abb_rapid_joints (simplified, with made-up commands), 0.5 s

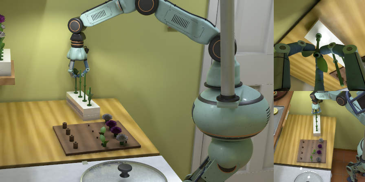R joints -7 52 58 -1 63 -140, 638 80 139, 0 0 -100, -85 53 0, 13, tips 0 -19 132, 8 5 133, -13 8 132. Torso joints 286. Base. Camera -255 1771 661, 31 -90 -29, -94 -34 6
MoveAbsJ [-7.0,51.6,58.3,-1.2,62.8,-140.3], v10, fine, tool0;
g_MoveTo 13.3;
Set_thumb [0.0,-19.0,132.5];
Set_index [8.1,4.7,132.9];
Set_middle [-13.5,7.7,132.4];
Set_torso [285.5];
Set_base [0.0,0.0,0.0];

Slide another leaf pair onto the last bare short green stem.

MoveAbsJ [-7.0,52.7,58.1,-1.2,62.0,-140.3], v20, fine, tool0;
g_MoveTo 0.0;
Set_thumb [0.0,-9.9,128.1];
Set_index [-0.4,-0.4,126.1];
Set_middle [-3.2,1.5,126.3];
Set_base [-0.1,0.2,0.0];
